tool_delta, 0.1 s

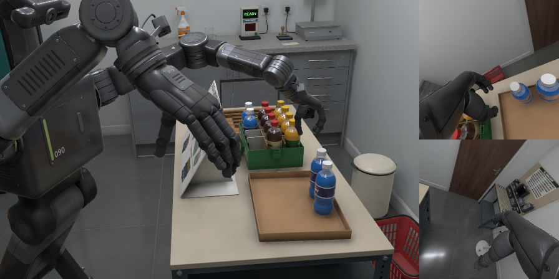R -31 273 522, 0 100 0, 92 0 -39, 96, tips 15 -12 123, 21 106 124, 4 106 125, -13 107 122, -28 104 102. L 286 517 1138, -1 100 1, -95 -1 -31, 40, tips 15 -19 124, 24 -74 126, 7 -74 126, -10 -40 66, -21 -39 59. Base. Camera 731, -2 43 90, 100 4 0

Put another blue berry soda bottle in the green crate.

R500500500 L544494503500501505499t500500500i500500500m500500500r500500500l500500499 B500500500
